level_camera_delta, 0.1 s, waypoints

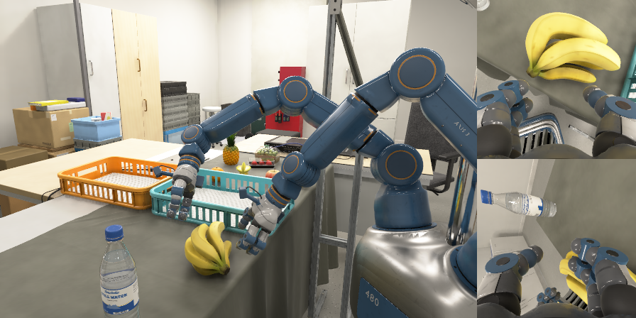R -156 347 801, -16 64 -75, -8 75 66, 35, tips 0 -29 116, 15 28 117, -15 28 117. L 21 411 786, -59 81 8, -8 -15 98, 70, tips 0 47 116, 15 -45 117, -15 -45 117. Camera 516, 0 26 96, 100 0 0

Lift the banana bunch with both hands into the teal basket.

R471500479499497491501t500500500i500500500m500500500 L515506511493483498499t500500500i500500500m500500500
